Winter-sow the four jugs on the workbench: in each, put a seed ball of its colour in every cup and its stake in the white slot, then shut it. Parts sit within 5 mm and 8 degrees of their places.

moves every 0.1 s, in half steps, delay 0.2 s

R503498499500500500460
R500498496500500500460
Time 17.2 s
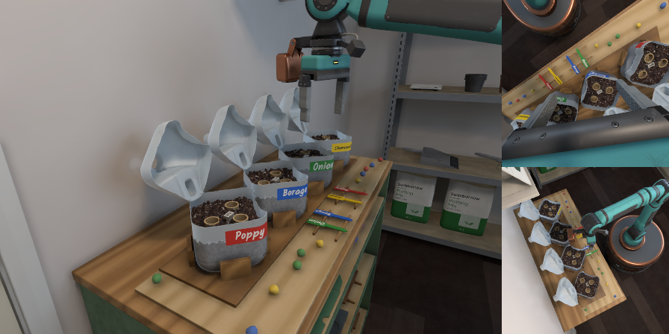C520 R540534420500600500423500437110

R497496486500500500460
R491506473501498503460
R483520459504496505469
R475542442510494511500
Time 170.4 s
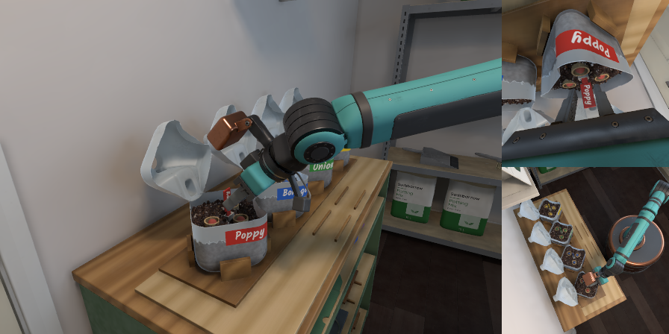C520 R489569388441571537447500415032

R451374533
R437378541499500497497
R427384549
R416394556498500499497
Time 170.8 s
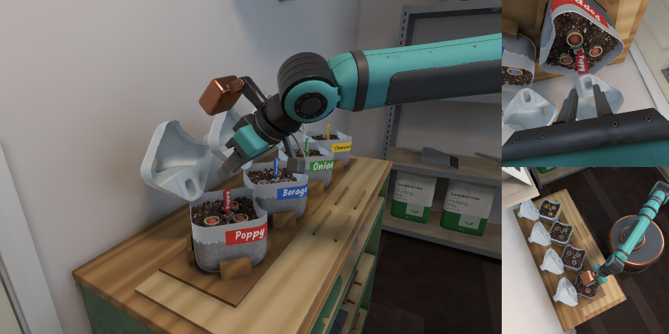C520 R484549392442573537447500415026

R407406562498500499500
R398422566498500496497
R391440569
R389466568499500497497
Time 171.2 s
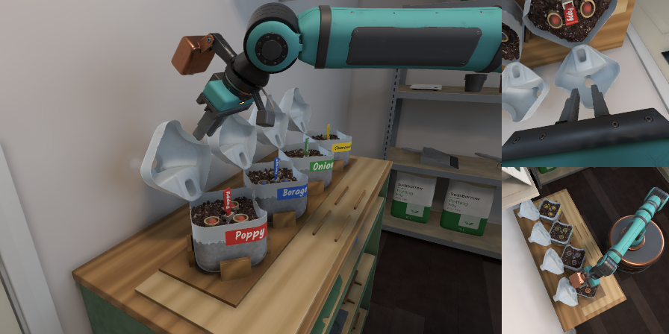C520 R473535399443574536447500415023

R394490564
R408518553500500500497
R423536544
R445546532
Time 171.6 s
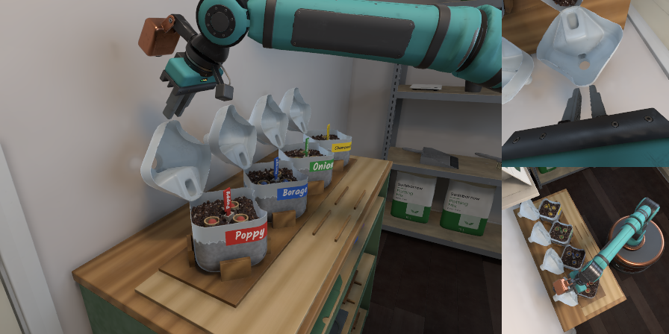C520 R456528409444575535447500415017

R466544521
R482530510
R494516506
hold
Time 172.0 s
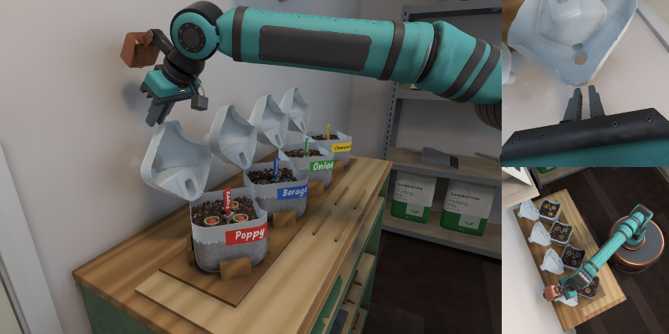C520 R445534415445575535447500415014

hold
hold
hold
hold
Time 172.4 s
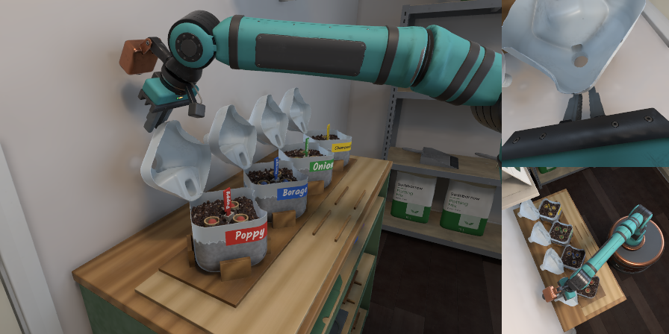C520 R444537416444575535447500415014

hold
R504494500
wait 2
R516490493
R526484485
R540478478
R548474471
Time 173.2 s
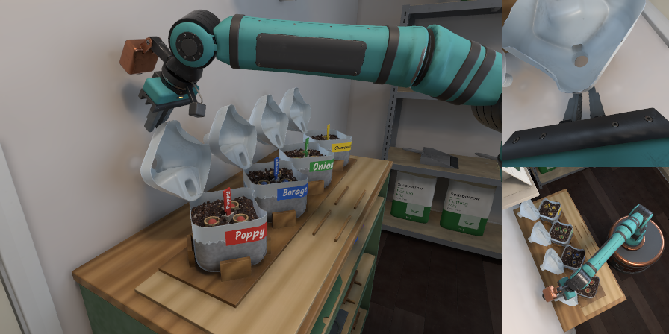C520 R444536416444575535447500415014

R560472464498498499500
R574470457
R588474446
R598480441
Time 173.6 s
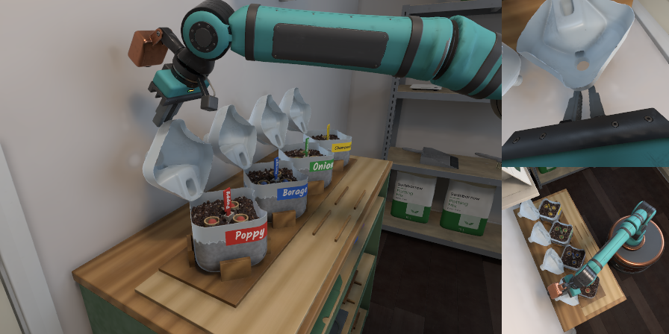C520 R452532412444575535447500415014

R603490437
R604502435
R605514438
R605522438
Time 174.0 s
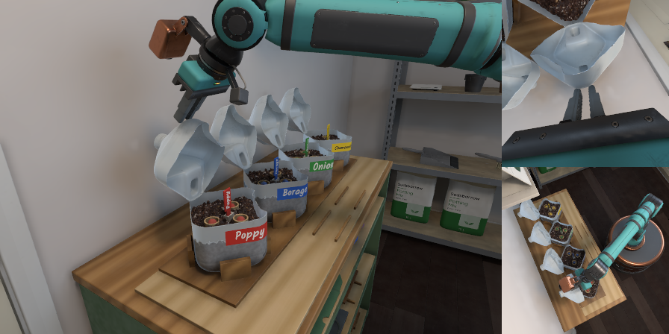C520 R466529403444575534448500415014

R601534440
R595546441
R589560447
R584570449
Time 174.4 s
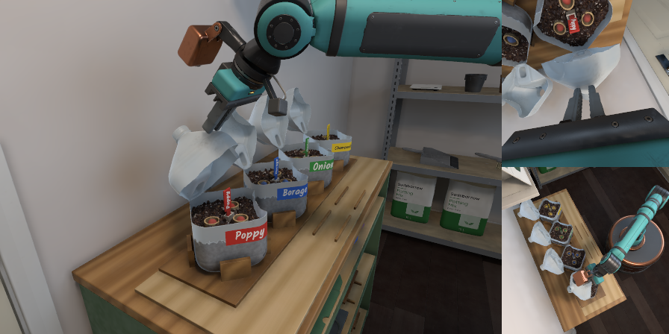C520 R481533393444575535448500415014

R574578457
R564580462
R550572472
R537562478
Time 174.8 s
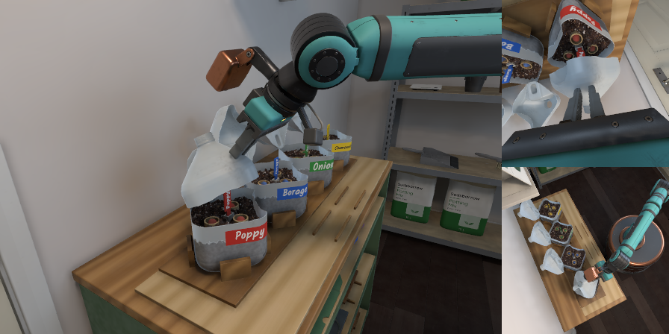C520 R494544385444575534448500415014

R526550485
R521540489
R516532493
R513528494
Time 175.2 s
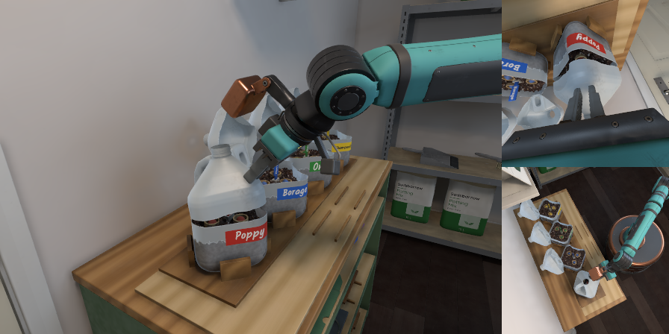C520 R499555382444576534448500415014

R510522495
R509520496
hold
hold
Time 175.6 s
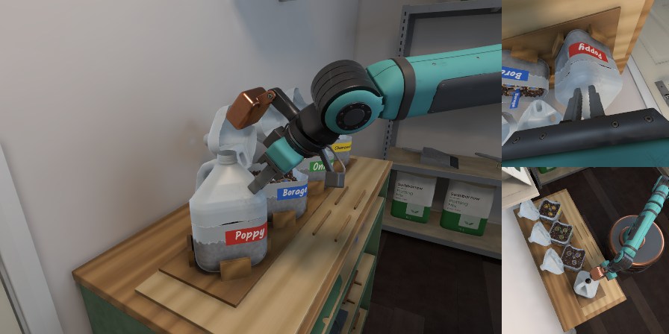C520 R501559381444576534448500415014

R501506498
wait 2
R505492496
R510480495
R512470503
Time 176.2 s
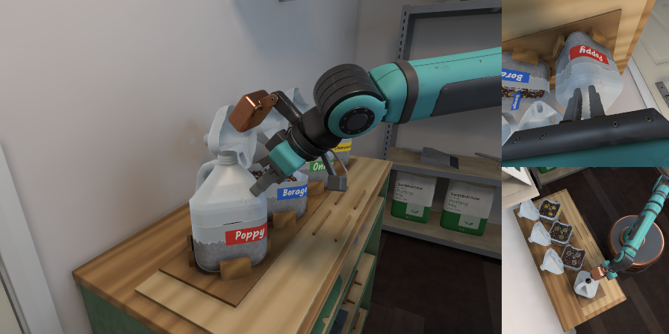C520 R501560381444575535448500415014

R511462516
R502462542
R491462563
R480456589
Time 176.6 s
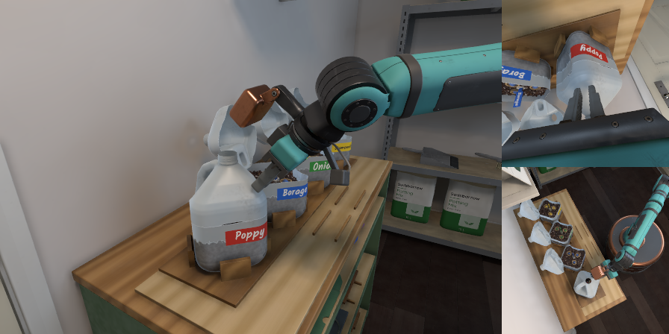C520 R502557381444576534448500415014

R469448606
R461442615
R454436620
R450430618
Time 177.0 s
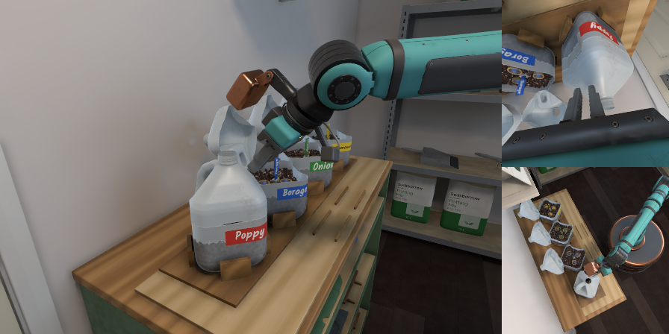C520 R500551393444576534448500415014

R448428618
R447426615
R445428614
R443430615
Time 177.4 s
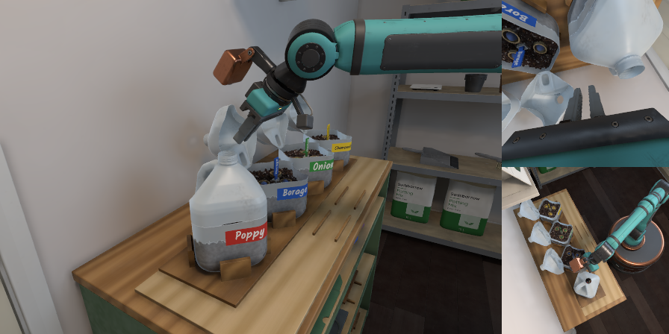C520 R492541411445576534448500415014

R443436618
R445446623
R451462625
R458484625
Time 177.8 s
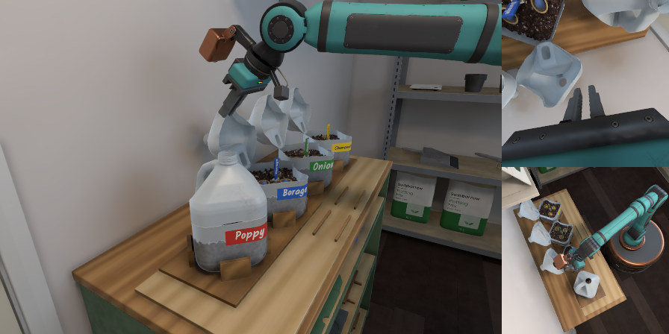C520 R483531429445576534448500415014

R467506618
R476530607
R483544591
R489548566
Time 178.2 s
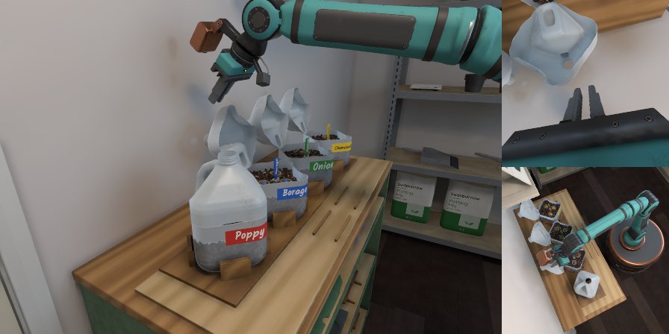C520 R475527448445576534448500415014

R496544545
R500530523
hold
hold
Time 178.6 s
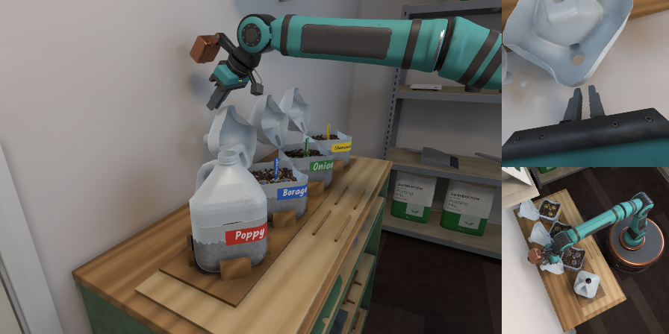C520 R473534460444576534448500415014

hold
hold
R513490494
R523484486
R537478478
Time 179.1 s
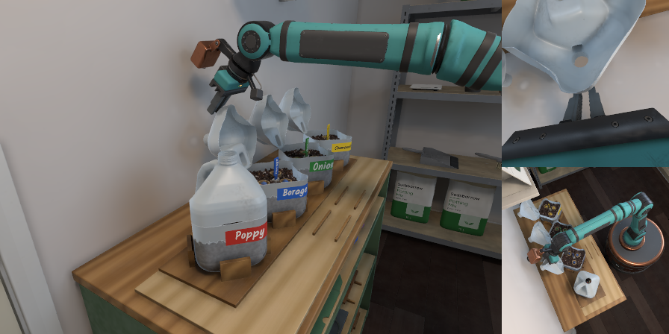C520 R472537462444576534448500415014

R548474471
R560474464
R574472457500502500500
R587474448
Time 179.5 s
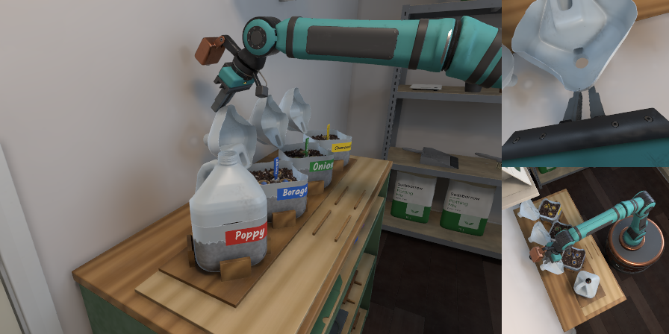C520 R476534459444576534448500415014

R597480443
R602490439
R604500435
R604510435
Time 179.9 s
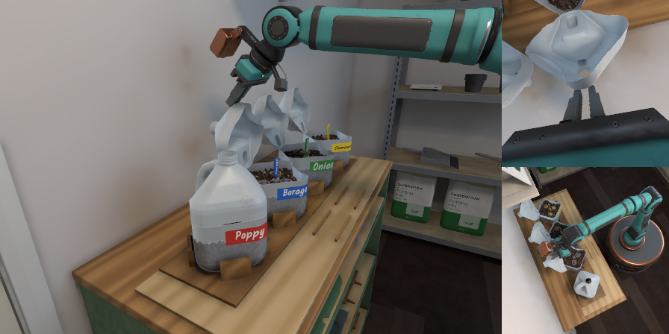C520 R488530452444575535447500415014

R603522437
R601536440
R597550443
R590560446
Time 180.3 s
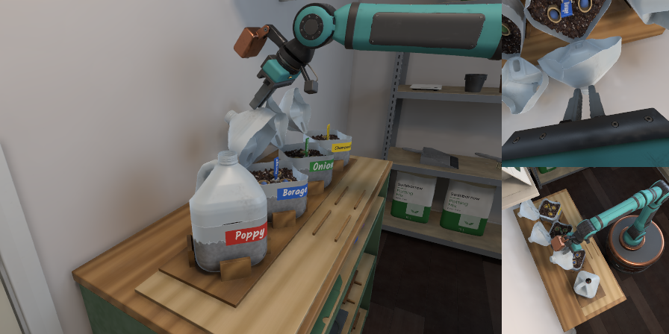C520 R504531442444575535447500415014

R583570450
R571578457
R563580464
R548572471
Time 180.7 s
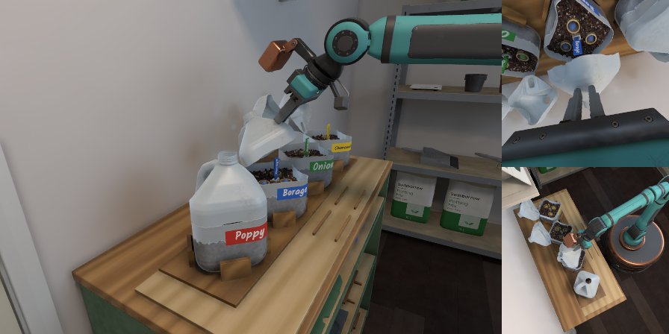C520 R518540434444575535447500415014

R537564478
R525550483
R520540487
R515532491
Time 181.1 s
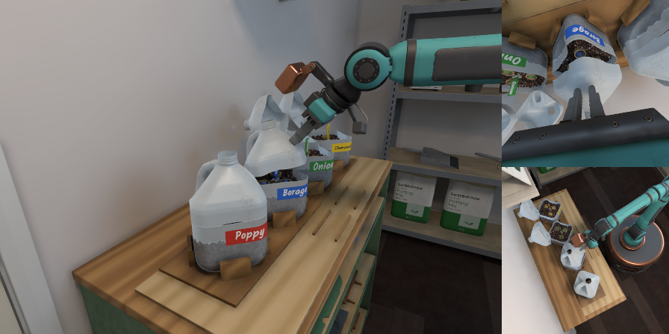C520 R526551429444575535447500415014

R511528493
R509524494
R508520495
R504514498
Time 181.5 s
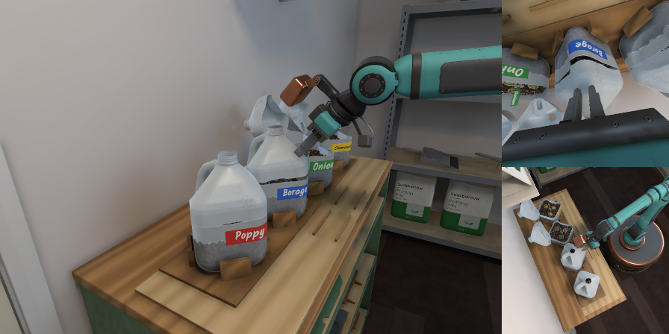C520 R529558427444576535447500415014

hold
hold
hold
hold
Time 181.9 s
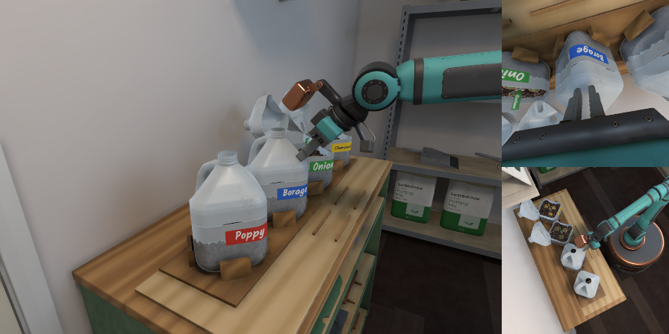C520 R530560427444575535447500415014

R505492496
R510480495
R512470503
R511464516
R501464540
